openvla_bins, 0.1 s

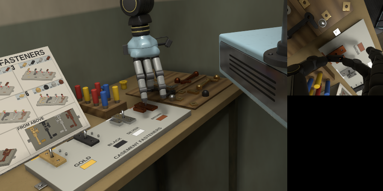R 12 -31 947, 12 94 31, 19 28 -94, 37, tips 0 -32 158, 30 95 176, 0 29 160, -30 95 176. Base. Camera 401, -11 -93 -35

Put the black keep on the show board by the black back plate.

113 136 112 126 115 123 38 128 128 128 128 128 128 128 128 128 128 128 128 128 128 128
